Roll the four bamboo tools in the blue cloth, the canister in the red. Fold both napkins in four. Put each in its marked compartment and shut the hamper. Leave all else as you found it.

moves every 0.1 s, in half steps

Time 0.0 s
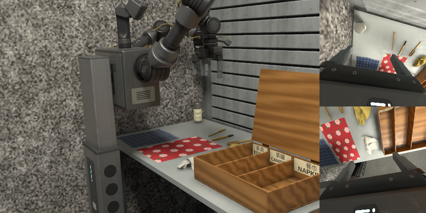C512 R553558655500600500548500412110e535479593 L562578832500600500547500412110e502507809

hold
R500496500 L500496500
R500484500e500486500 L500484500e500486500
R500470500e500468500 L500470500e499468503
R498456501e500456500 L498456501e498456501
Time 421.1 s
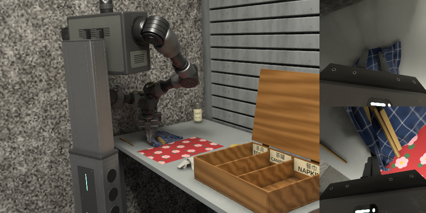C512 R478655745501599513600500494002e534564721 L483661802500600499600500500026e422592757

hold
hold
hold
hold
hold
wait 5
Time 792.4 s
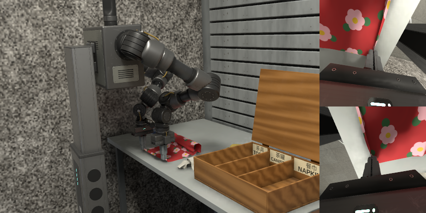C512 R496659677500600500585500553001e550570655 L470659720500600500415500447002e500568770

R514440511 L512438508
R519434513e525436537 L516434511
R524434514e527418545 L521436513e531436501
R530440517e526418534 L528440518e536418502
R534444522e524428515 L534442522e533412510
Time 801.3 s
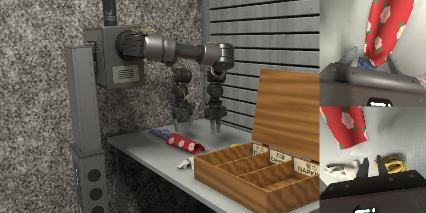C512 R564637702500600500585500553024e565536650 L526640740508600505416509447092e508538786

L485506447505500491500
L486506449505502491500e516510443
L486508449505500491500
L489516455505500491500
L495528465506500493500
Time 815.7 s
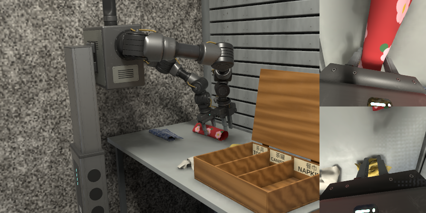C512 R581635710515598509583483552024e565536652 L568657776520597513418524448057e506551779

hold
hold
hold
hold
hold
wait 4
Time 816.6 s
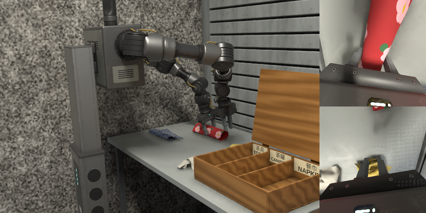C512 R582636710515598509583483552024e565536652 L568657775520597513418524448057e506551779

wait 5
L498500501500500500517
hold
L499502498
hold
hold
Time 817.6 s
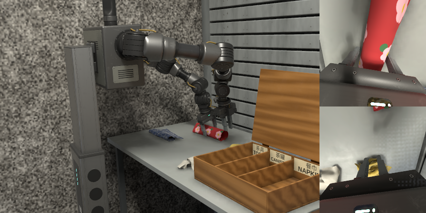C512 R581635710515598509583483552024e565536652 L568657775520597513418524448074e506551778

hold
hold
hold
hold
hold
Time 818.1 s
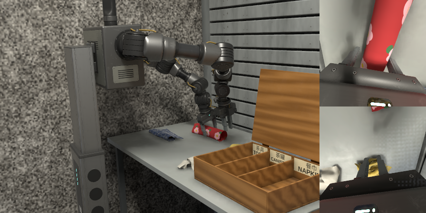C512 R581636710515598509583483552024e565536652 L568657775520597513418524448074e506551778

hold
hold
hold
hold
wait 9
L498498501500500500526
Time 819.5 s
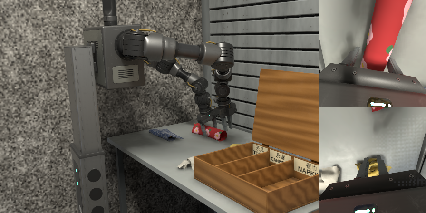C512 R581636710515598509583483552024e565536652 L568657775520597513418524448074e506551778

hold
L501496502
hold
hold
L499500498
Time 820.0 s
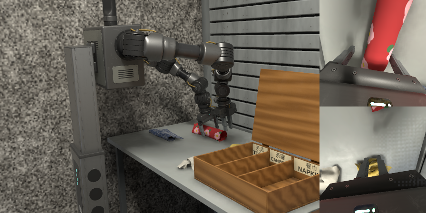C512 R581636710515598509583483552024e565536652 L568657776520597513418524448100e506551779

hold
hold
hold
hold
hold
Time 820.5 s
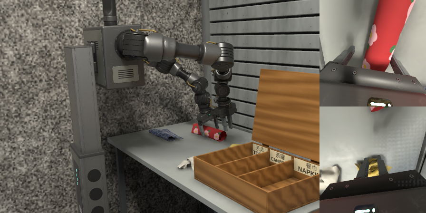C512 R581636710515598509583483552024e565536652 L568657775520597513418524448100e506551779

hold
hold
hold
hold
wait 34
L497500499
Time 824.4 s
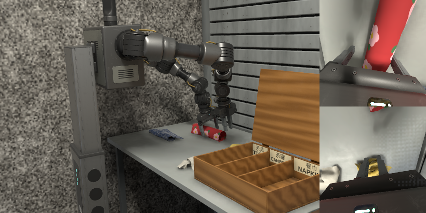C512 R581636710515598509583483552024e565536652 L568657775520597513418524448100e506551779

L497500497
L495498498
L494498496
L494500496
L494500496
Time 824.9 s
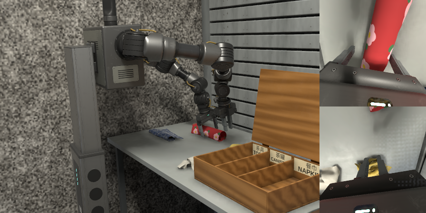C512 R581635710515598509583483552024e565536652 L566657775520597513418524448100e506551780

L495500498
L495500498
hold
hold
L500498500
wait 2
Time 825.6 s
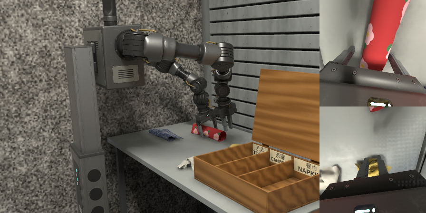C512 R581636710515598509583483552024e565536652 L565657774520597513418524448100e506550781

hold
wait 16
R486498493499502503500 L495480498
R471498484497504503500 L489456494
R454496476498506505500 L481434491
R443496471496506506500 L469428483499502503500
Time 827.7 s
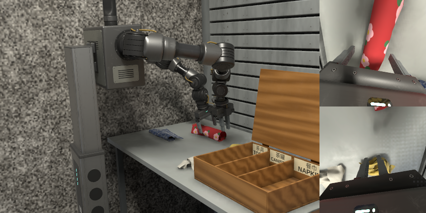C512 R576635708512599508585485550024e565536649 L563649773520597513418524448100e506544787

R438496469497506508500 L446438476497506508500
R438496469497508508500 L423460471494508511500
R440496468495508509500 L412474469493508514500
R439496470495506509500e502496490 L409478468492510517500
R439496470495506509500 L407480467492510517500
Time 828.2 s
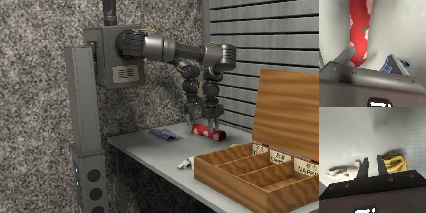C512 R562634700507600505589492546024e566537644 L547638767514599508414516452100e502535798

R439496470494508507500 L409482468491510515500
R444496472496508506500 L416482469493508514500
R452496475496506506500 L428484475493508514500e491492515
R462498480496504506500 L443490480494506511500e494490511
R474500485498502505500 L459494487497504508500
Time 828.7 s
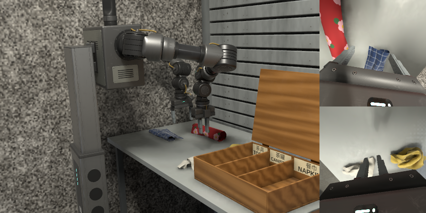C512 R548633693502600501591498540024e566538642 L526634759503600501409503459100e498533804

R486500493 L479496492
L492498497
R500500500
hold
hold
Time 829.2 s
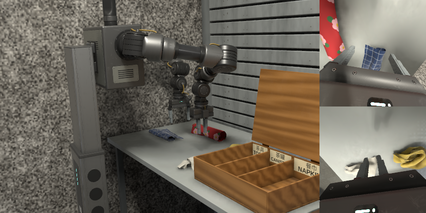C512 R545633692500600500592500540024e566538642 L522633758500600500408500460100e498533804

R500496500 L500496500
R500482500e501480502 L500482500e500482500
R500464500e501464502 L502464499e500466500
R500454500e500456500 L500454500e500456500
R497458499e500458500 L497458499e500458500
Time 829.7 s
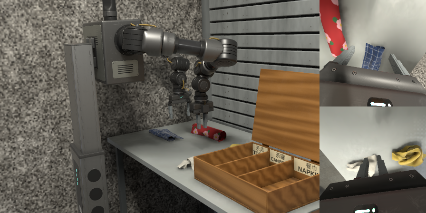C512 R545626692500600500592500540024e566532642 L522626758500600500408500460100e498527804

R500468500e498466501 L500468500e500464500
R500484500 L500484500
hold
hold
hold
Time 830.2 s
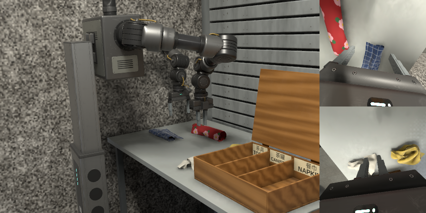C512 R545623692500600500592500540024e566527642 L522623758500600500408500460100e498522804

hold
hold
B497500500
B487500500
B472500500
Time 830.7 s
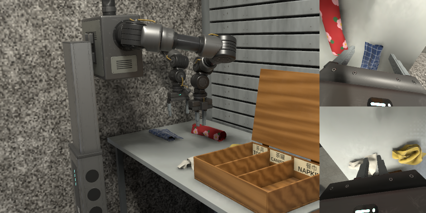C512 R543623691499600500592501540024e564527641 L520623757500600500408500460100e496522803

B459500501
B449500501
B442500501
B439500501
B442500501
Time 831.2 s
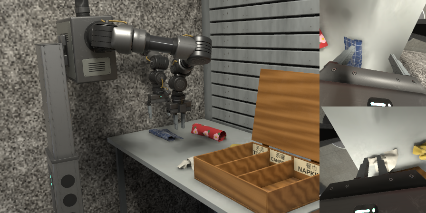C512 R517622680500600500592500540024e539527630 L494622746500600500408501460100e471522792

B448500501
B457500500
B468500500
B482500500
B495500498
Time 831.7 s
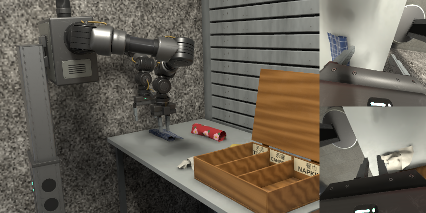C512 R498622672500600501592499540024e520527622 L475622738501600501408501460100e452522784

B502500492
B505500483
B506500474
L500498496 B508500466
B510500458
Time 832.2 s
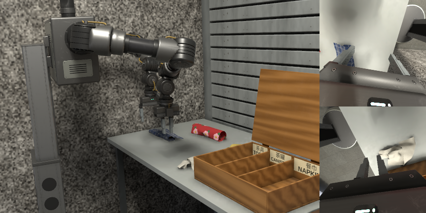C512 R502622664500600500595500532024e519527613 L485623731500600500405500468100e463522780

R498498496 L500498496 B512499450
R504502498 B513499443
B515499438
R501502497500502500500 B516499433
L498500496500502500500 B517499427
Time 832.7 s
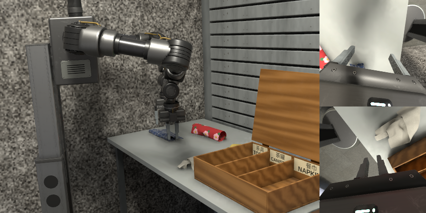C512 R507623642500600500599500512024e512527587 L504623712500600500401500488100e494522763

L497498497 B518499423
B519498420
B519498418
B519498419
B519498420
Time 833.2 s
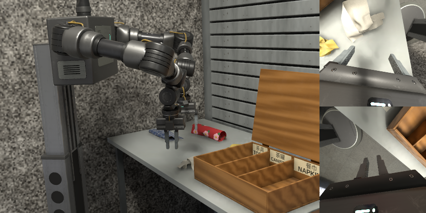C512 R505623609500600500598500481024e493527556 L523623676500600500402500519100e528522728

B519498420
B519498422
B518498424
B517499429
B516499433
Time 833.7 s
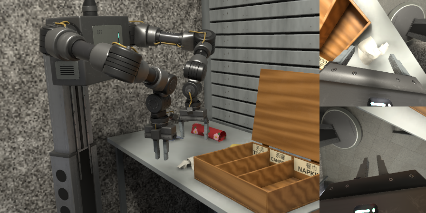C512 R493623579500600500589500454024e468527532 L530623639500600500411500546100e551522687

B515499436
B513499442
B512499449
B510499457
R501498502 L501500502 B508499466
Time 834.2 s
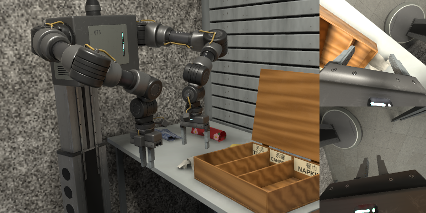C512 R480623560500600500576500435024e445527520 L528623610500600500424500565100e559522654

L502500504 B506499474
R502498504 B504499482
R502500504500498500500 L500500504500498500500 B502499491
B501499499
B502499507
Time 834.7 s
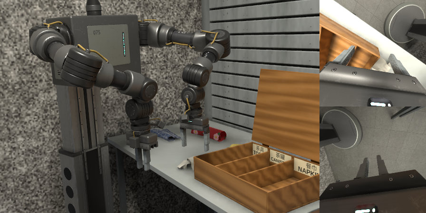C512 R477623557500600500574500433024e439527517 L528623605500600500426500567100e560522645

B503499517
B505500526
R503500501 L503500501 B507500534
L503500503 B509500542
R503500501 B511500550
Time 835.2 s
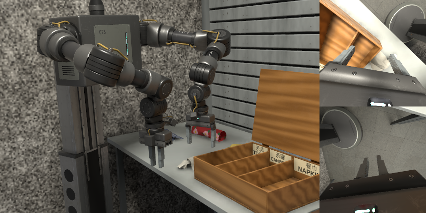C512 R491623562500600500581500442024e456527518 L536623615500600500419500558100e563522658

B512500556
B513500563
R501498502 L501500502 B515500569
R501498502 B516501574
B517501580
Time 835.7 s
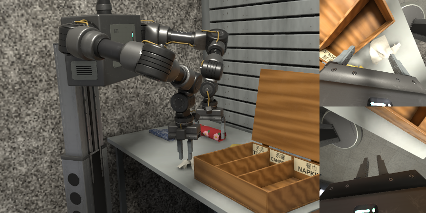C512 R515622575500600501592500461024e493527525 L548622637500600500408500539100e565522686

B517501582
B518501585
R499500503 B519501586
B519501587
B519501589
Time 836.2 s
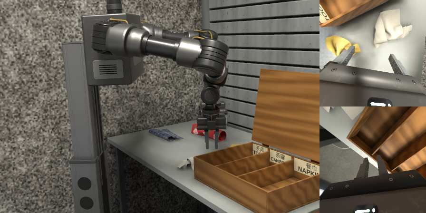C512 R546623604500600501600500493024e537527547 L556623673500600500400500507100e558522722

L499500503 B518501587
B518501585
B518501583
B517501579
B516501575
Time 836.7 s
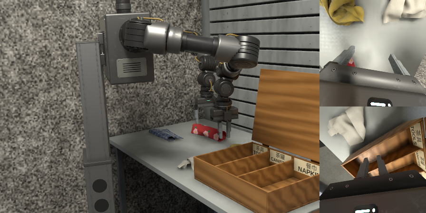C512 R564623638500600500598500522024e572527581 L553623707500600500402500478100e540522754

B515501569
L499498498 B513501563
R499498498 B512501555
B511501547
L501500497 B509501540
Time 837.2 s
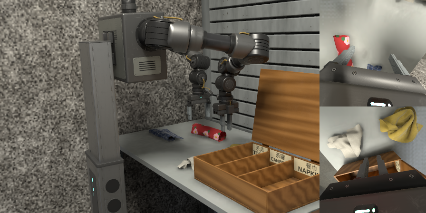C512 R570622661500600500592500540024e591527611 L546622727500600500408500460100e522522773

B507501532
R499500498 B505501522
R498500496 B503500513
L500498496
R500500496
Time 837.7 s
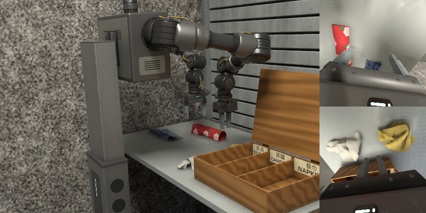C512 R570623671500600500588500547024e596527622 L542623735500600500412500453100e515522778

hold
hold
hold
hold
hold
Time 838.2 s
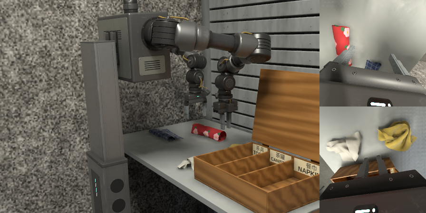C512 R571623670500600500588500547024e595527621 L543623734500600500412500453100e515522778

hold
R486500489500502500500 L499500498500500500460
R471500478500504500500 L501500497500498500460
R454500466500508500500 L510506483497494497460
R445500461500510500500 L519512465496488495460
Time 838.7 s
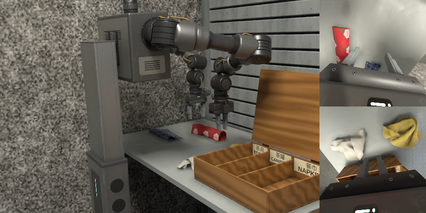C512 R564623665500600500590500543024e595529620 L544623732501600499413500450066e515523778

R439500457500510500500e500496504 L530518445492480492460
R438502453500510500500e499492513 L539522430491472491468
R438502453500510500500e499502512 L540526423489470490500
R437502456498510501500 L542526422489470490500
R445500459498508501500 L544524426491472489500
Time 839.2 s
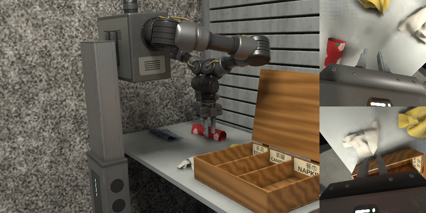C512 R548623653500600500594500535024e595530622 L554630713510599492428502431028e520532768

R451500465500506500500 L543526424491472489500
R462500473501506502500e494508516 L545526423488470488500e515538450
R474500481e493498518 L543526424488470488500
R487500490 L542536431491474489500
L538548442492480492500
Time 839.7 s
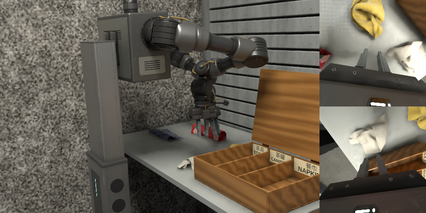C512 R541623648500600501595500532024e593532626 L565638695522597487447500415028e524543754

L530560460496488495500
L519562478
L511554491
L507540497499500498500
L504520498
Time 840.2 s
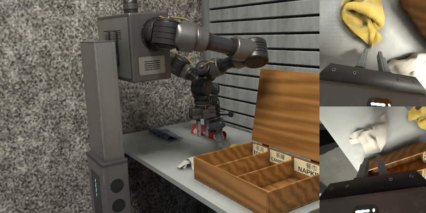C512 R541623648499600501595500532024e593532625 L570650690523596487451500413028e523553744

hold
hold
L504510500
L506522499
L505528496
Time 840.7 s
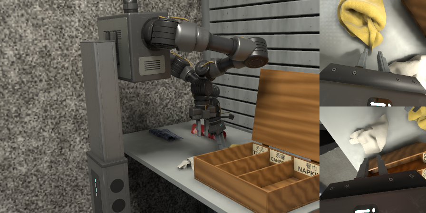C512 R541623648499600501595500532024e593532625 L571654690524596487451500413028e522555742

L505528496
L506528495
L507526497
L504516498
Le504498494
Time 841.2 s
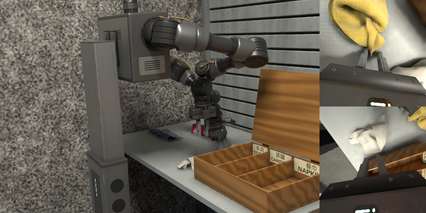C512 R541623648499600501595500532024e593532625 L572660689524596486451500413028e521558737

hold
hold
hold
L500500500500500500472
hold
hold
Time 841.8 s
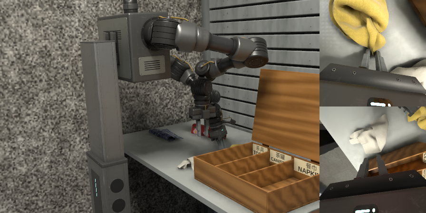C512 R541623648499600501595500532024e593532625 L572660689524596486451500413017e522558737

hold
hold
hold
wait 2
R500500500500500500510 L498482501
L499462503
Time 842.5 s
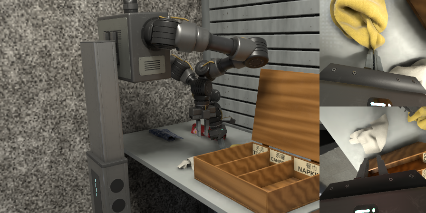C512 R541623648499600501595500532024e593532625 L572658689524596487451500413002e522557738

L501442506
L500430509499500498500
L497424512498500496500e509454549
L493424514498500495500e505454550
R502500504504502500500 L490424517496500495500e499458553
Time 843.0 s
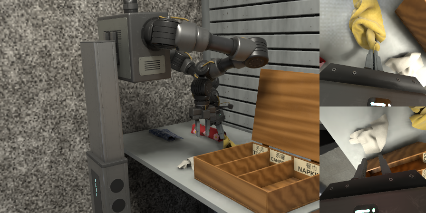C512 R541623648499600501595500532034e593532625 L571639692527595485451501413002e524547749

R503502507512504501500 L489424520496500495500e496458554
R505504511519506504500 L490424522495500494500e495456553
R506504513524506505500 L490426522497500493500
R508504512527508506500 L491426519497500493500
R508504514527508506500 L489426520495500494500
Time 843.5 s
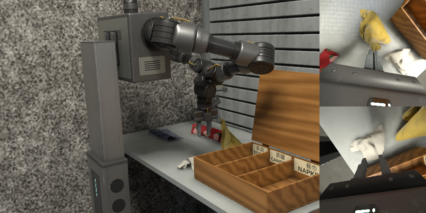C512 R542624651496598519596499526034e595536608 L568619697533593482451500413002e522536763

R509504516527508506500 L486426524495500494500
R509504516527508506500 L484428529497500493500
R508502514527508506500 L482430532497502493500e480452548
R508502514528508505500 L482430532495502494500e475452548
R509502516528508505500 L479432531496500495500e474454549
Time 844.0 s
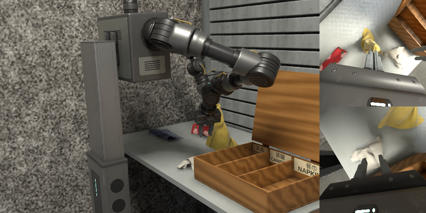C512 R545625655494591541598498519034e589544580 L564601705539589478451500413002e517525775

R509502516526508504500 L478432534496500495500e470454546
R509500516528506505500 L479432536497500493500
R509500516528506505500 L479432536497500493500
R511500515528508505500 L478432534495500494500
R508500514527508506500 L480434533496500495500
